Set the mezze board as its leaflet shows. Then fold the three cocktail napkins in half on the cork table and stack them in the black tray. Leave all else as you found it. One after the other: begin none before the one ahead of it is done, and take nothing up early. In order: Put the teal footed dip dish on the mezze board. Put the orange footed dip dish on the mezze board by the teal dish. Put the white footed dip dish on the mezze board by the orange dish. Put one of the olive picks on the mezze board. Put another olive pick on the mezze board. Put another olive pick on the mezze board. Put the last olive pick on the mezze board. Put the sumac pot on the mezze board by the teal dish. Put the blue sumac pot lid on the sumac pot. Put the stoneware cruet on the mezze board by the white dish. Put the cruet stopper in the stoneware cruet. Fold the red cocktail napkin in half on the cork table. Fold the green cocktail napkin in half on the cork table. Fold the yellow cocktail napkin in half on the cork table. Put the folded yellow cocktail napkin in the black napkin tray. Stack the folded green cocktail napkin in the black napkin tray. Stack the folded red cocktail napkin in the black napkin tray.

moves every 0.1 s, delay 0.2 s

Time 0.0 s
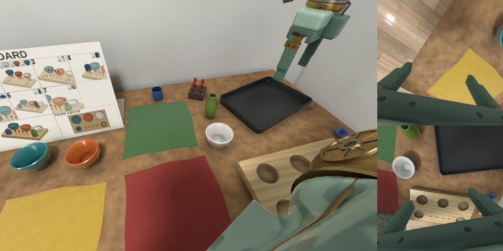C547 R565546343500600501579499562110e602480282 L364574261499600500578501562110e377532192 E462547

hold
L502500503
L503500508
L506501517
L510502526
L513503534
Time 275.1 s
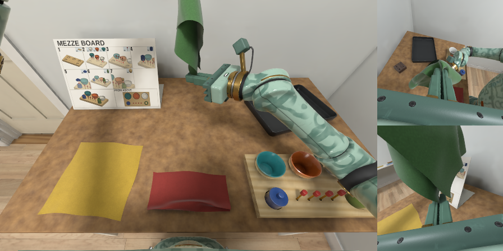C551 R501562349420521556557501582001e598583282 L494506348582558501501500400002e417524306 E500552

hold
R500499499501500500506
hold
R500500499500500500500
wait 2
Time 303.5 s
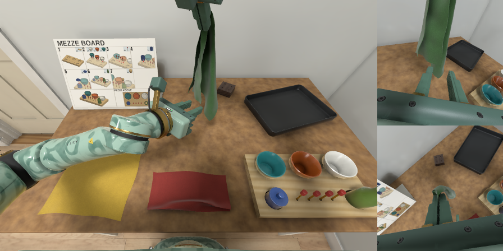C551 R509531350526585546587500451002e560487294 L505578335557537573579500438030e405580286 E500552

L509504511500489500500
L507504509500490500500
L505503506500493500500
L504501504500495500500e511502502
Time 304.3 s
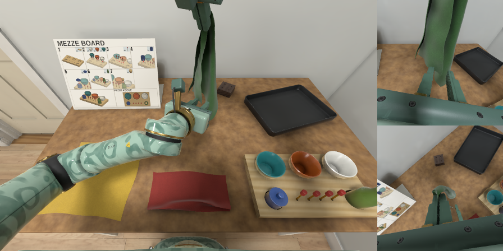C551 R509531350526585546587500451002e560487294 L510581341540537584590500457026e422588287 E500552

L500500499500500500496
hold
L500499500500500500496
L500499500500500500496
L500499500500500500496
L500500499500500500496
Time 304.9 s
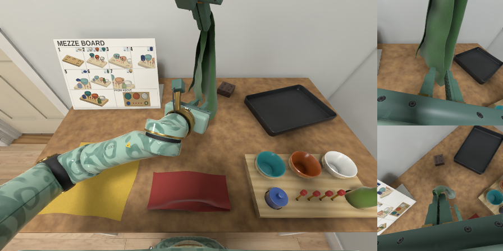C551 R509531350526585546587500451002e560487294 L510581341540537584590500457020e422588287 E500552

L500500499500500500496
L500500499500500500496
hold
L500499500500500500497
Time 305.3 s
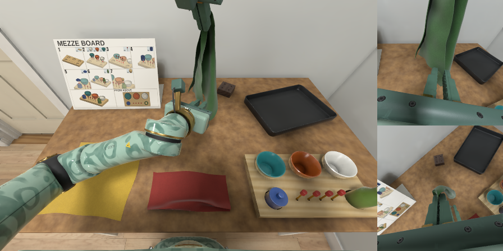C551 R509531350526585546587500451002e560487294 L510581341540537584590500457009e422588287 E500552

hold
L501499499500500500497
hold
hold
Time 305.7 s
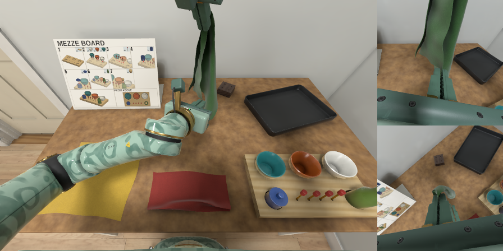C551 R509531350526585546587500451002e560487294 L510581341540537584590500457001e422588287 E500552

hold
hold
L500500500500500500506
hold
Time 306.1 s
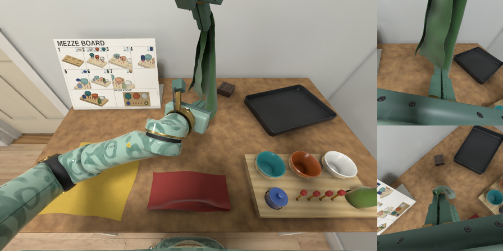C551 R509531350526585546587500451002e560487294 L510581341540538584590500457001e422588287 E500552

R500500500 L499499500
R501500500500499500500 L498498500500501501500
R502501500500497500500 L498498500499502501500
R502501500500495500500 L497497500499503501500
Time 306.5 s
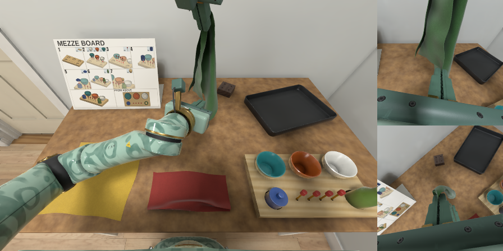C551 R509531350526585546587500451002e560487294 L510581341540538583590500457001e422588287 E500552

R503502500499494500500 L495497500498504502500
R504503501498492500500 L493496501497504503500
R504504501499490500500 L492495502497505503500
R505504501499488500500 L492494502496506503500
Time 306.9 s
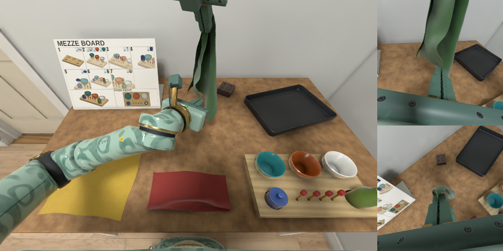C551 R510532351522585547591500458002e563488295 L508580342543541581588501452001e419586288 E500552

R506504501498487500500e519514507 L491493501496507503500
R507504502498487500500 L489492501495508504500
R506506502498486500500 L489493502495508504500
R506505502498486500500 L489492502495508504500
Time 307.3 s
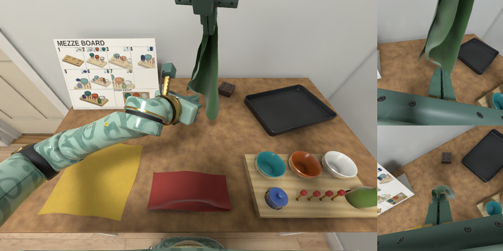C551 R513534351514586548597499474002e571492297 L504577342548547574583502445001e414580291 E500552

R506505501498486500500 L490493501495508504500
R506505501498486500500 L489493502495508504500
R506505501498486500500 L489493502496508504500
R506505501498486500500 L489493502496508504500
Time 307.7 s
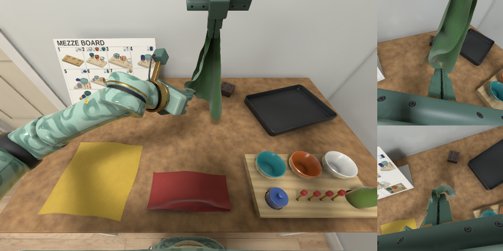C551 R515536352504588548600499495002e578498299 L500575343553555564576502435001e407572293 E500552

R506505501498486500500 L489493502495507504500
R506506501498486500500 L490493503495507504500
R506506501498486500500 L490493503495508504500
R505506501499486500500 L490493504495508505500
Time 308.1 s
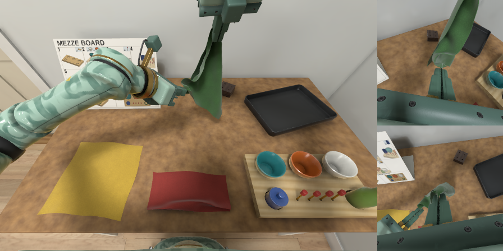C551 R518538353494589545599499515002e585504300 L495572344556562555569502427001e401565293 E500552

R505505501499486500500 L490493504496508505500
R505505502498486500500 L491493504496508504500
R505506502498486500500 L492494504496507505500
R504506502498486500500 L492495504497507506500
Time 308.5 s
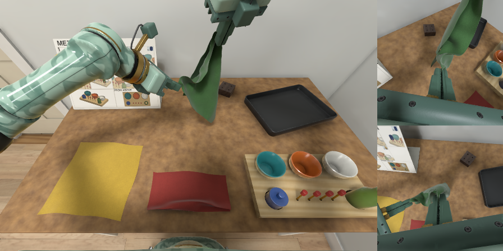C551 R520541354485590542594499535002e590510300 L491569346557569543559501420001e399559295 E500552

R504506501498486500500 L493495503498507507500
R505506501498486499500 L492495504498507507500
R505506502499486497500 L493495504498507507500
R505506502499486497500 L493496505498507507500
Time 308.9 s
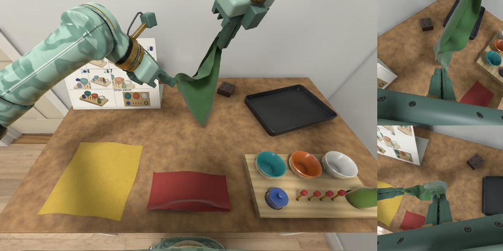C551 R522543355478591535584500554002e593516301 L488567348555576535551502414001e399553296 E500552

R504506502498487497500 L493496505498507507500
R504506502498487497500 L492495505498507506500
R504507502498486497500 L493495505498507506500
R504506502499486497500 L493495506498507507500
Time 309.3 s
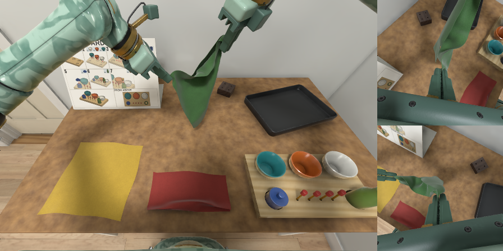C551 R524546356475593528572498569002e594519302 L485565350550582526541504409001e401548299 E500552

R504507502499486498500 L494496506499507507500
R504507502498486498500 L494496506499507507500
R503507503498486497500 L493495506498507507500
R503506503499487497500 L492495506498506507500
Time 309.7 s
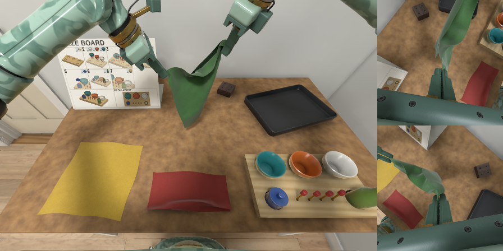C551 R526549357473594521556497583002e593522303 L482564353545587519531505405001e404544301 E500552

R503507503499487497500 L493496506498506507500
R504507502498486497500 L493495506498507507500
R504507502498486497500 L494495506498507507500
R504507503499486497500 L493495506498507507500
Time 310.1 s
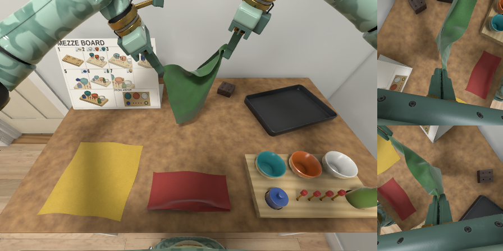C551 R527552359474596513538497592002e591525304 L479562356537592512521504402001e408539304 E500552

R504506503499487497500 L493496506499507506500
R503506502499487498500 L493496506499507506500
R502506502499488498500 L494496505498506506500
R503505502499490498500 L495495505498505505500
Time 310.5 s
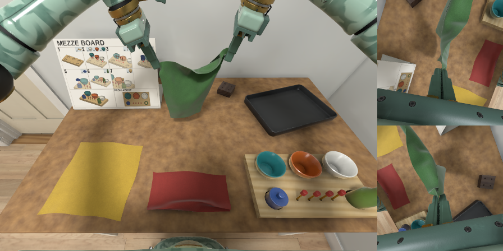C551 R529555360476597506519498598002e588526305 L476560358530595506511503401001e413534306 E500552

R503504502499491498500 L496496504499504504500
R502503501499493498500 L496497502500503504500
R502502501499495498500 L497498501500503503500
R501501500500496499500 L498498501500502502500
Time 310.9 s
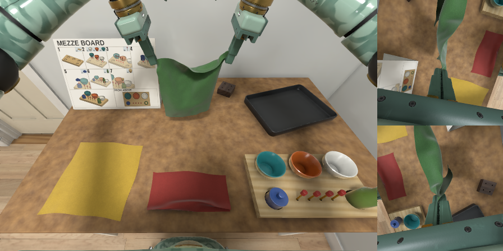C551 R530558361478598501504500600002e585528306 L474559360523597502503501400001e418530307 E500552

R501500500 L499498501499501501500
L500499500
hold
hold
